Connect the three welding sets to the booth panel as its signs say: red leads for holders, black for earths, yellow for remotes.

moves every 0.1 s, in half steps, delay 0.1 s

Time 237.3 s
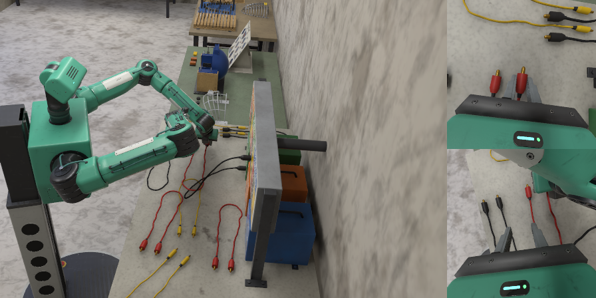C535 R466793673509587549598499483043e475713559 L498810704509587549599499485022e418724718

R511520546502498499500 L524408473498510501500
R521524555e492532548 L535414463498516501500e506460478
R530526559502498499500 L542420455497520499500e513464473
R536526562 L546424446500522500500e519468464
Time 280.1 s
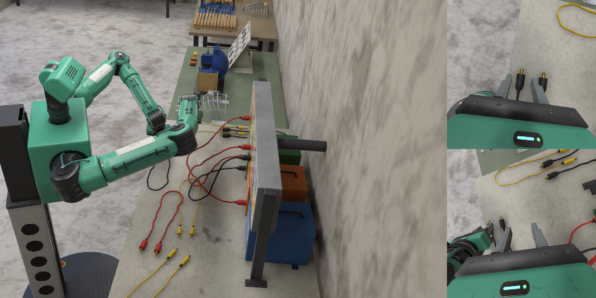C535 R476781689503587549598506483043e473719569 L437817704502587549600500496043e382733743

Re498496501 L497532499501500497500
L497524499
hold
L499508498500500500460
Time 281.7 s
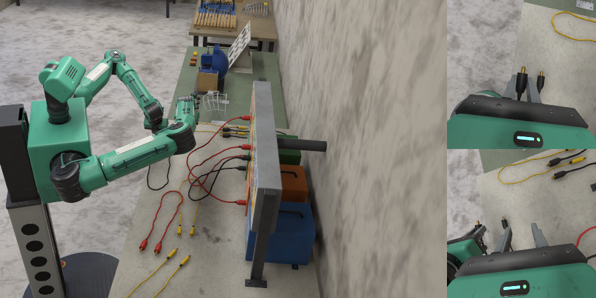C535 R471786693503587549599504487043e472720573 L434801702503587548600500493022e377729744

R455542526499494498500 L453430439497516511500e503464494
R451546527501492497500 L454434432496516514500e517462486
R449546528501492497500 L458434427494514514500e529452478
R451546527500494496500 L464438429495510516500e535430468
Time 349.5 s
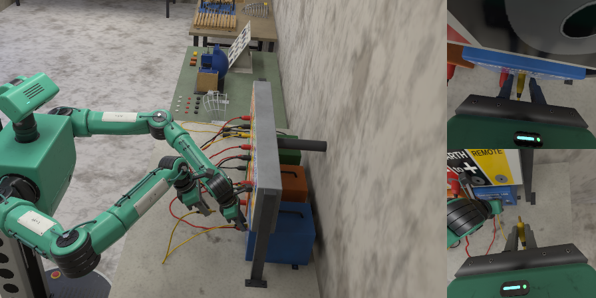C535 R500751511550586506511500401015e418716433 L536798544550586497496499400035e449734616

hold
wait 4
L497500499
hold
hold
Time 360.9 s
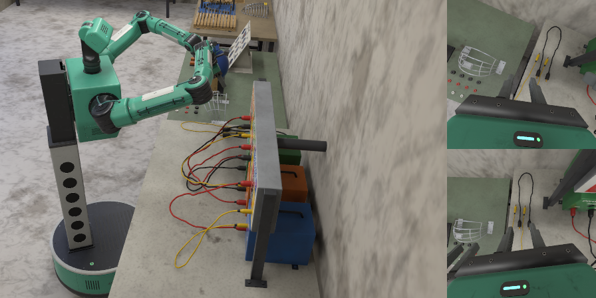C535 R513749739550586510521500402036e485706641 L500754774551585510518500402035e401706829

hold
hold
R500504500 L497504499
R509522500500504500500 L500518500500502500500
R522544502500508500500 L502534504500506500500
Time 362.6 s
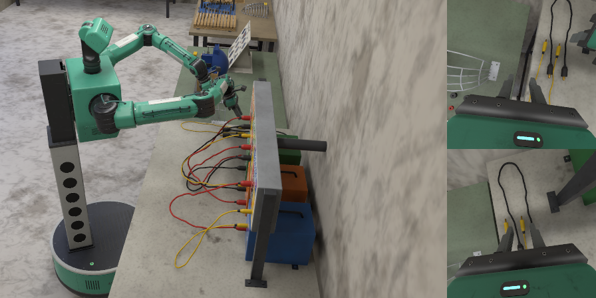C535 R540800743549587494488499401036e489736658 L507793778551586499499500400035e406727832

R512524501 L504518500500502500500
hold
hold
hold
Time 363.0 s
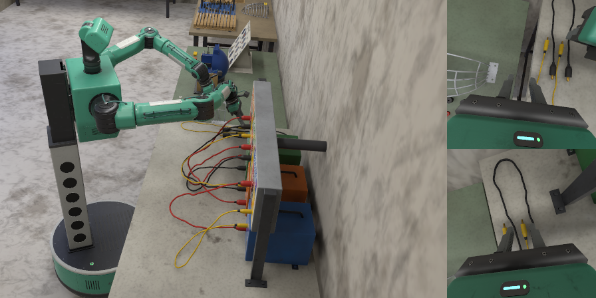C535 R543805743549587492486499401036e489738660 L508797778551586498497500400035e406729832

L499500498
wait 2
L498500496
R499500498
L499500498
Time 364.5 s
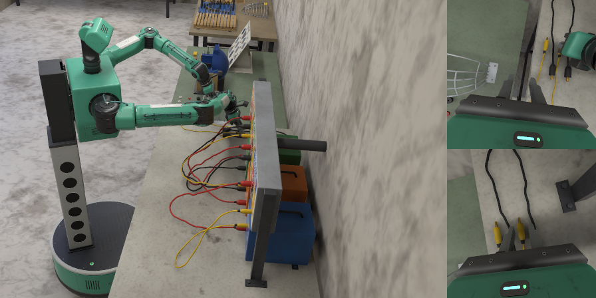C535 R543819742549587495490499400030e489745659 L508796777551586498497500400035e407729831

R497520499
R497510499
hold
hold
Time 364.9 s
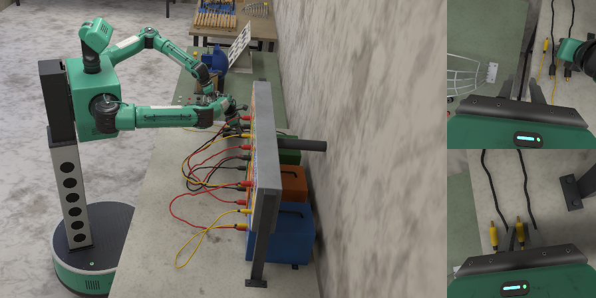C535 R543823742550587495491500400030e489748660 L508796777551586498497500400035e407729831

R499506498500500500470
hold
hold
hold
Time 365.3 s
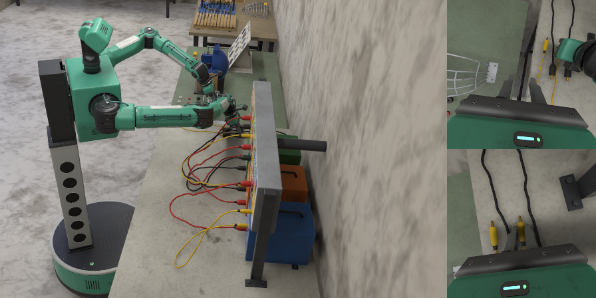C535 R543823742550587495491499400014e489748660 L508796777551586498497500400035e407729831

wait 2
R499482498 L506502494
R499454498e503470496 L515504490
R498422496500498500500e503450489 L524506485e512502489
R491408491500496500500e504446478 L532506480e533504473
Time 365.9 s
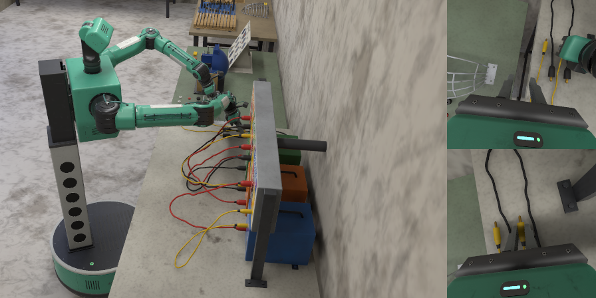C535 R543815742550587495491499400014e489742658 L511797776551586498497500400035e409729829

R482404480500488500500e507448453 L553510471500500500500
R472412465500482500500e507446433 L569514460
R460434447501476502500e506454410 L582518454500502500500
R452450437503474501500 L587516451
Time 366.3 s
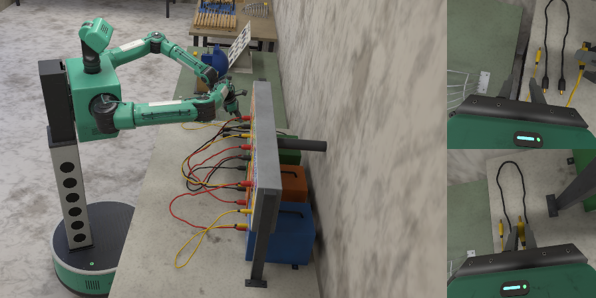C535 R538796735550587502503500400014e490731644 L526800768550586498496499400035e421732818

R453462434502474499500 L582516449
R462470439502478499500 L575514450500500500500
R472478449501484502500 L562510460
R482484462501488502500 L545510469
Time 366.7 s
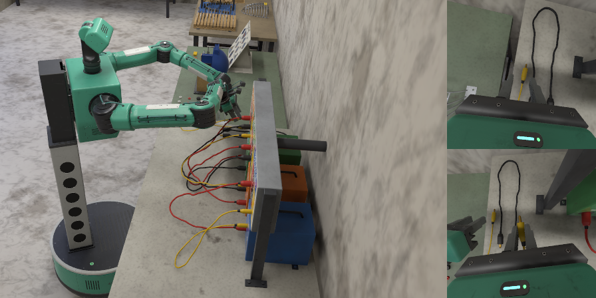C535 R530790724550586511518502402014e490727629 L540803759550587497496499400035e431737806

R490492481 L524504485e515508469
Le507496487
hold
L496502500
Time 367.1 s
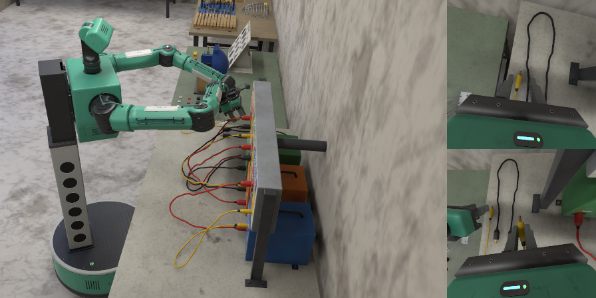C535 R529788720549586513522502402014e489727622 L545803756550587497496499400035e435739798

hold
L497500499
hold
L496498502
hold
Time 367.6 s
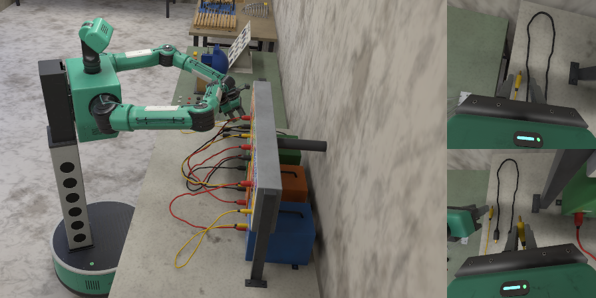C535 R529788720549587513522502402014e489727622 L545803756550587497496499400035e435739798

hold
hold
L498524501500504500500
L498546501
L499564503500506500500
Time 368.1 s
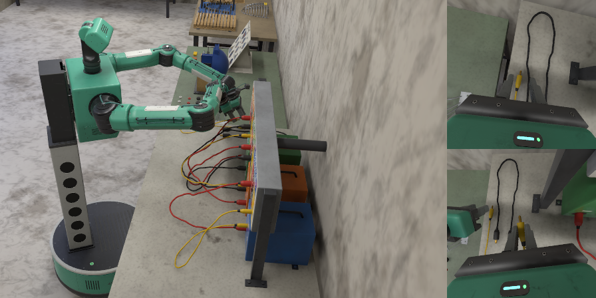C535 R529788720549586513522502402014e489727622 L545806756550587497494499400035e435742798

L501564502500506500500
L498558501500504500500
L498546501500504500500
L498532501e502516492
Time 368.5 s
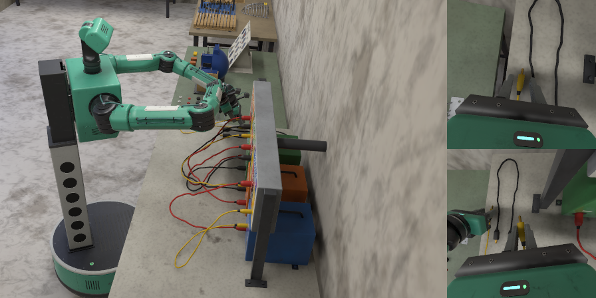C535 R529788720549587513522502402014e489727622 L545819757549587495491499400035e435750797

L497522499
L497510499
hold
L497508499500500500500
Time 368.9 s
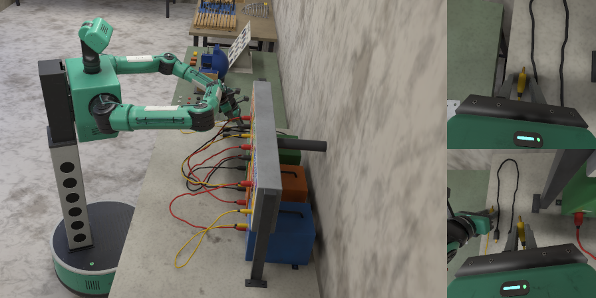C535 R529788720549586513522502402014e489727622 L545822757550587494490499400036e436750796

L497508499500500500465
hold
hold
hold
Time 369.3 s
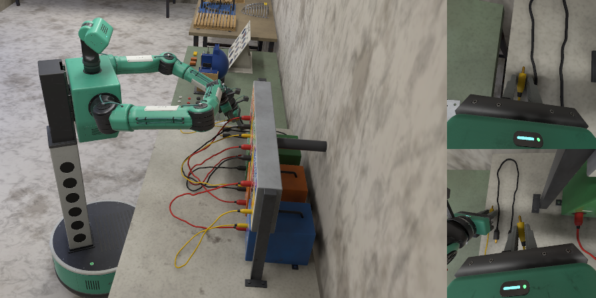C535 R529788720549586513522502402014e489727622 L545822757550586494490499400015e435750797

hold
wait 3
R496492500 L498482501
R492482498 L499452503
R489472497500498500500e495480491 L496416505
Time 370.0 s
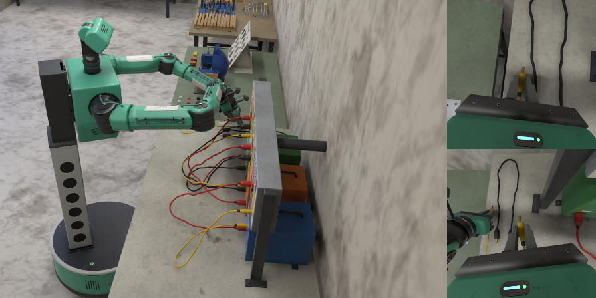C535 R528787720548587513522502402014e489726621 L545818757550587494490499400015e435748798

R487466493e496482497 L488398507497498499500e488444525
R488462495499498498500e495480491 L481392515494496501500e480440531
R488464495e494482494 L475394520491494500500e476442540
R490464494500498500500e494482494 L470394525488494499500e471448543
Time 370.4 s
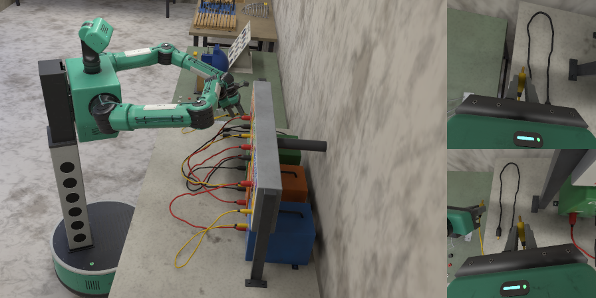C535 R526780719549586513524502403014e488723620 L543798759550586493492496400015e433739802

R488466495500498500500 L466398525488494499500e466454543
R489464497500498500500 L463398529487492500500e466456541
R491462496 L461400533487490500500
R491464496500498500500 L459402534485490501500
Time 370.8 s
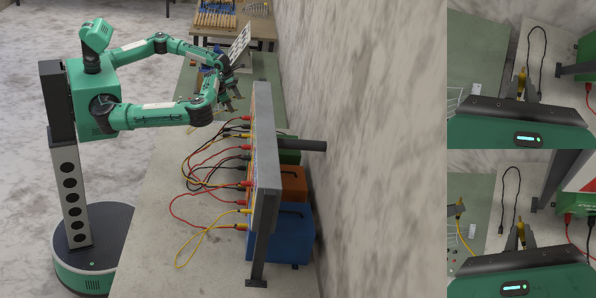C535 R525771718548586514525502403014e487718618 L535774766551585488499486401015e423725814

R491462496 L456406537484490500500
R493458495499496498500 L449412544481490499500e445470550
R493454495 L442420552481488499500
R494450494498498501500 L432444559478486498500
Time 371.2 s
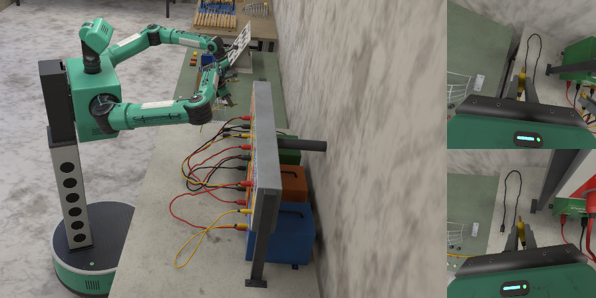C535 R523762717549586515527501404014e485714616 L524755776553583481506474404015e411719825

R496446493498498501500 L425468568478486496500
R499446494500496500500e491474496 L423492571478486496500e407520568
R499448494 L427504567478486496500
R502460495500498500500 L442510552482488496500
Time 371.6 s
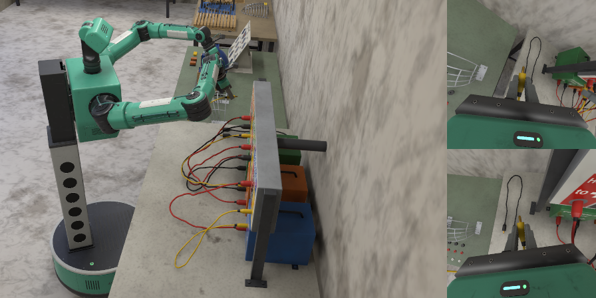C535 R523752716548586515529501404014e484711616 L511750789557578475514460409015e397721836

R503472496500498500500 L457512539487492498500
R503486496 L477508521493496499500
L492502507
hold
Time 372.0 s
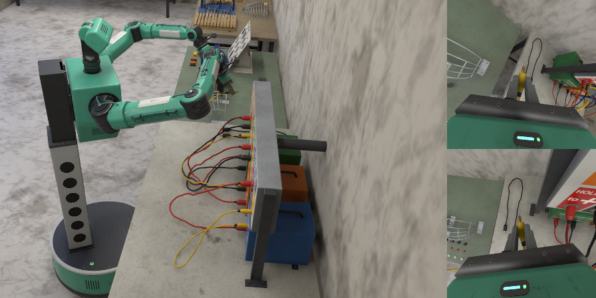C535 R524747716548586516530501405014e483708615 L503752796559575471518452414015e385726844

R497500499
hold
hold
hold
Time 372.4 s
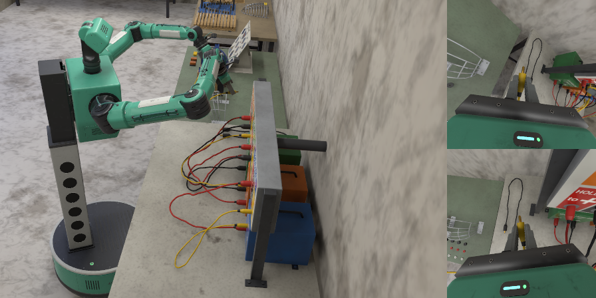C535 R524747716548586516530501405014e483708615 L504752796559575471519452414015e385726844

hold
hold
B499499498
B495493488
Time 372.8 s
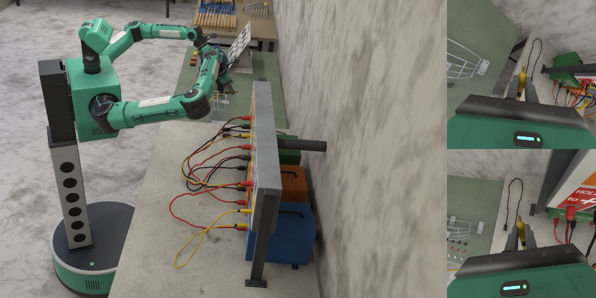C535 R524747715548586516530501404014e483708615 L504752795559575471518452414015e385726844

L496500497 B487484472
B480475456
B473468443
B470463435
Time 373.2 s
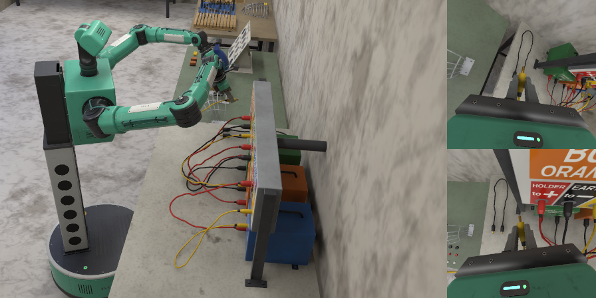C535 R522747683549586510518501402015e469708588 L511752765555575464508452412015e399726827

B467461430
B467462430
R496500502 B469464434
B474468442
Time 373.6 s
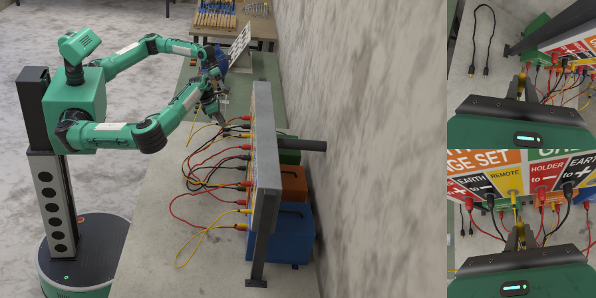C535 R509747629550586500498501400015e439708547 L516752711547575454490453413015e419726795

B480475454
B486483469
B494492486
hold
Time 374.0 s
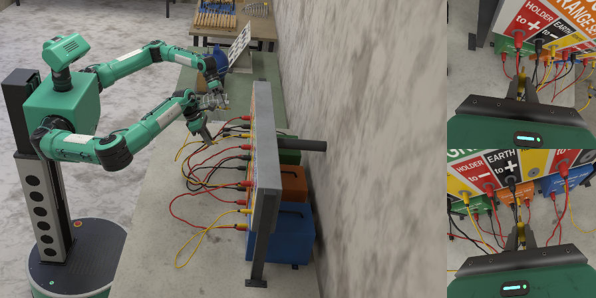C535 R499747604550586495488502401015e422708530 L514752685542575450482453414015e426726778

hold
hold
hold
hold
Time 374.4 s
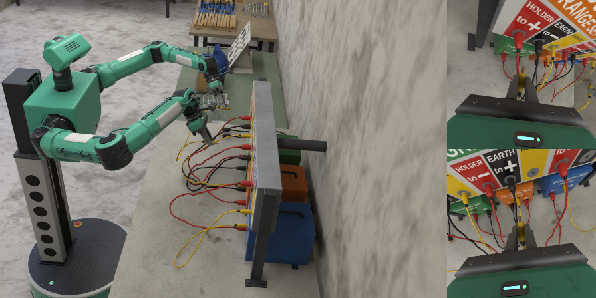C535 R500747605550586495488501401015e422708530 L514752686542575449482452414015e426726779

hold
hold
hold
hold
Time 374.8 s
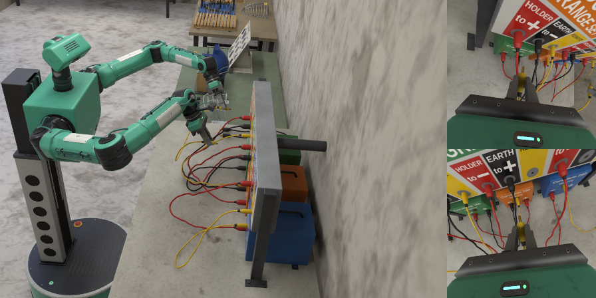C535 R500747605550586495488501401015e422708530 L514752686542575449482452414015e426726779

R506508494 L497520511496498500500
R515518490500498500500 L499546523489494501500
R524526485 L503572530484492504500
R531530481498496501500 L505586527480492504500
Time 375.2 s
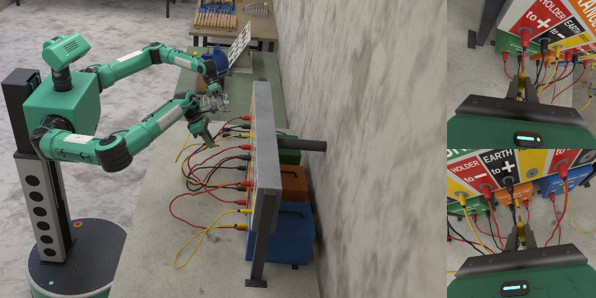C535 R502749604550586495489501401015e422709530 L514758689543573447485448416015e424729781

R535534477498496501500 L512596509480492504500e490552515
R536534474500496500500 L517600489477492503500e503552501
R537530467499496498500 L522594465477494503500e518552483
R535528460499496498500 L525588450479494502500
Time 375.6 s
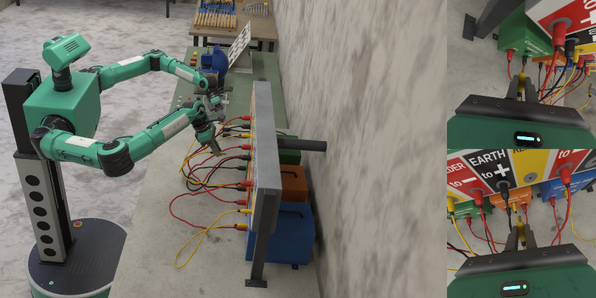C535 R511757597550587496492500400015e424715529 L519781688544564437492433426015e423743783

R535524460498496501500 L528576435481494503500
R535518460498496501500 L529566423483494502500
R534514466500496500500e501508497 L526548422487494500500
R532510471499496498500 L523530429493494499500
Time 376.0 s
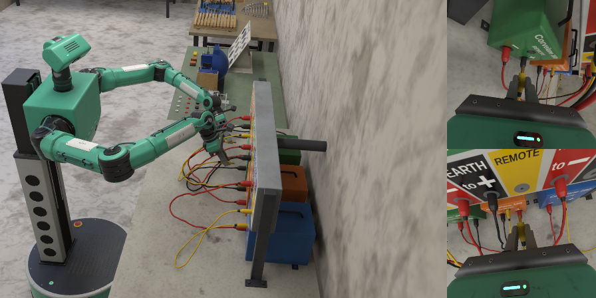C535 R518761590549587497495499400015e424718528 L524794676545557432496425434015e429752776

R529502482 L520514448497496499500
R525502491 L518506470497498499500
R521500498 L514502488
R514500501 L509500495
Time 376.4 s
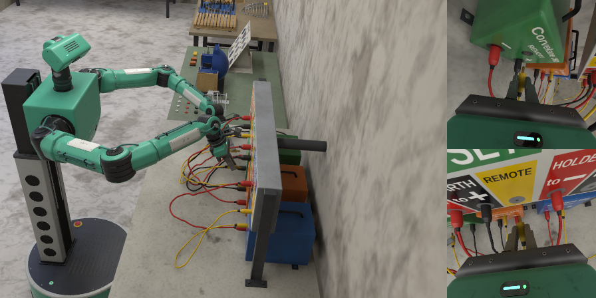C535 R525762587550587497496499400015e425719529 L529797666547555431497423437015e435755767

L504500500
R499500498 L500500500
hold
hold
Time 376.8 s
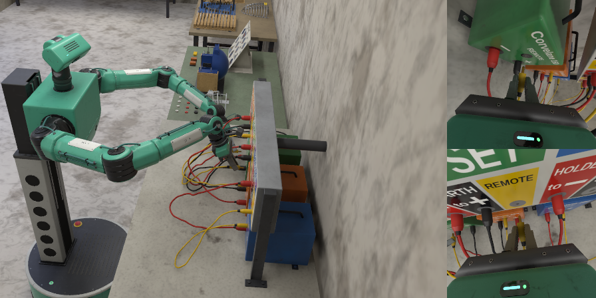C535 R526762587550587497496499400015e426719530 L530797666547555431497423437015e436755766

hold
hold
hold
R499500498 L499500498
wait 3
R512506501501500502500 L511502494
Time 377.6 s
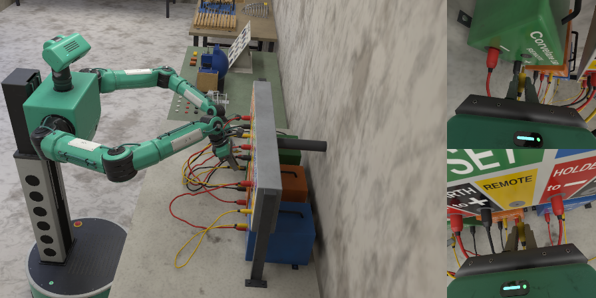C535 R527762586550587497496499400015e426720530 L530797665547555431497423437015e436755766

R525510500 L524504489503502501500
R529510498 L527504490
R521504498 L522500495500500500500
R515500499 L515500499
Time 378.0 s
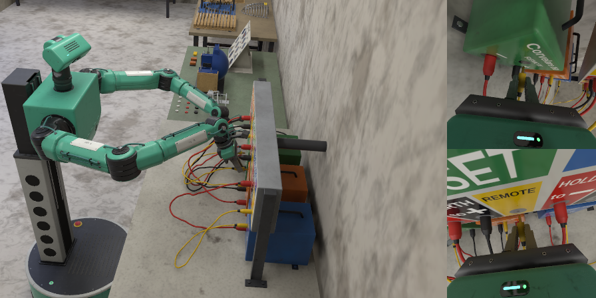C535 R532763586549587498496499400015e429721533 L536798664546556431497423436015e439757761

R514498501 L516500500e508500485
R519500501 L518500499
R520500498 L522500499
R514502497 L515502499
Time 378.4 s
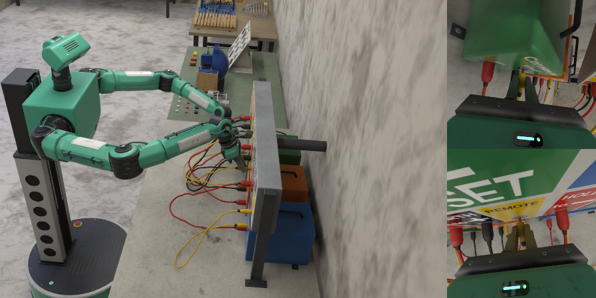C535 R535763586549587498496499400015e431721536 L538797664546556431497423436015e440757759

hold
hold
R512502498 L512502498
R519502497 L521502498
R526502497501500497500 L528502496
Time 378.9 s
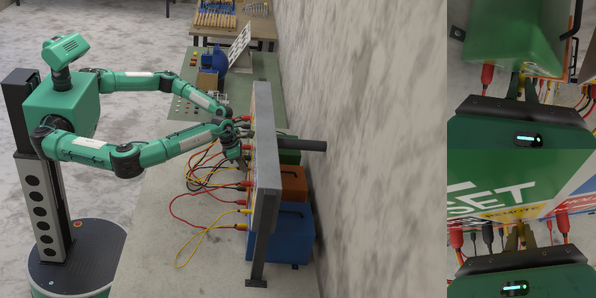C535 R536763586548588497496499400015e432722538 L539797664545556431497423436015e441758756

R532502496 L530502497
L525502496
R520502496 L521502498
R507502496e493492490 L508502498
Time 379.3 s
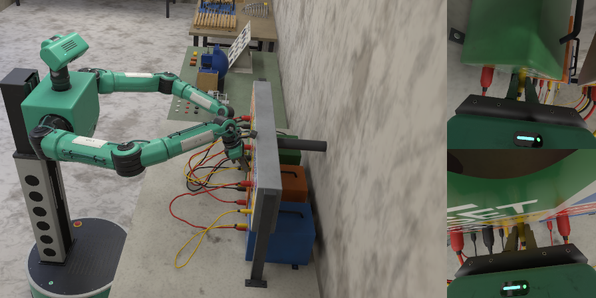C535 R538763586547588498496500400015e433722540 L541797664544557431497423436015e441759755

R495502498 L496502497
R492502498 L493502499
hold
hold
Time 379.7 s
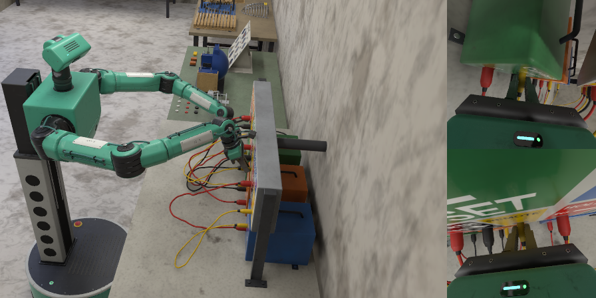C535 R538763586549587498496500400015e432721537 L541797664546555431497423436015e441758757

R495500498500500500521 L497502499502500499521
hold
hold
hold
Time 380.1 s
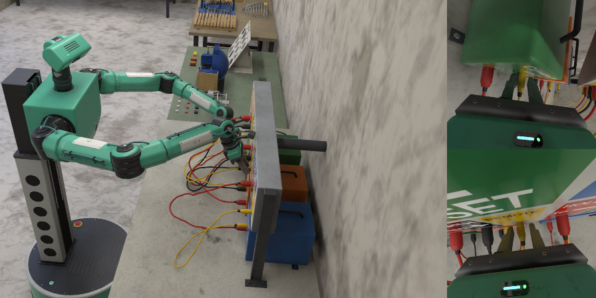C535 R537763586550587498497500400036e431721537 L540798663546556431497423436036e441758757

hold
hold
hold
R487480500 L493498524
R473462501 L487496552
